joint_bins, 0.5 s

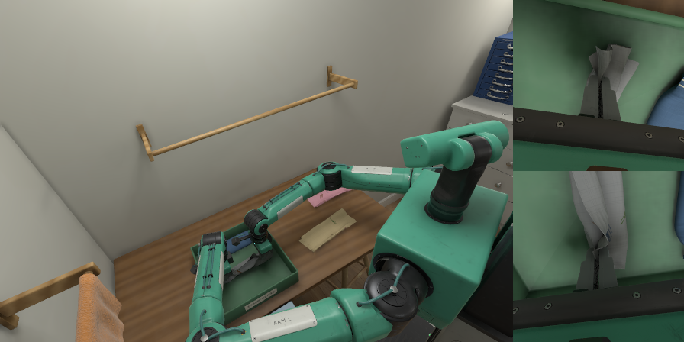R joints 81 -13 -89 69 80 -89 9, 534 222 828, 1 0 -100, 95 -30 1, 3. L joints 96 60 -108 100 90 -76 -69, 586 380 827, 2 0 -100, 95 -32 2, 2. Torso joints 548. Base. Camera 29 605 1730, 61 -52 -60, -71 -69 -13

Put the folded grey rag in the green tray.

126 128 128 128 128 129 128 0 127 128 128 127 129 128 127 0 128 128 128 128
